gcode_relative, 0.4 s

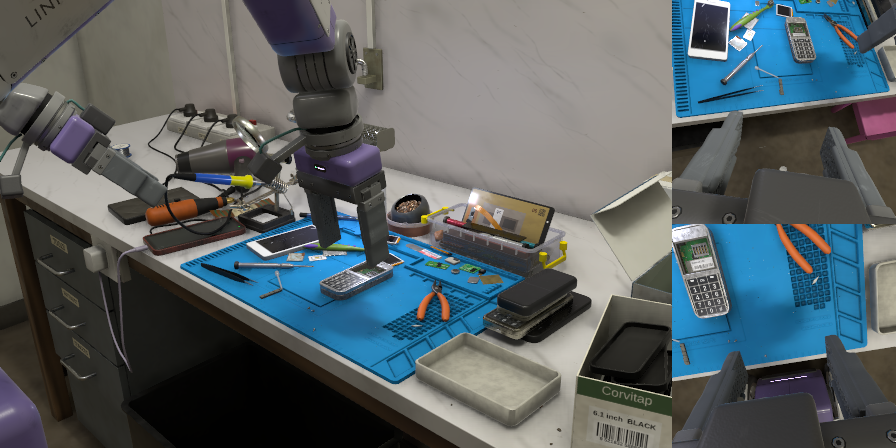R 558 -63 120, 15 0 -99, 0 -100 0, 70. L 424 161 176, 64 -35 -69, -35 -93 15, 70. Camera 28 -642 463, 61 70 -37, 74 -67 -5

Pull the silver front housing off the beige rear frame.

T1 G91 G1 X43.6 Y63.2 Z-38.9 A-0.1 B-0.5 C0.0 S70.0
T2 G91 G1 X6.5 Y1.0 Z-15.6 A-4.8 B-14.7 C-4.6 S70.0
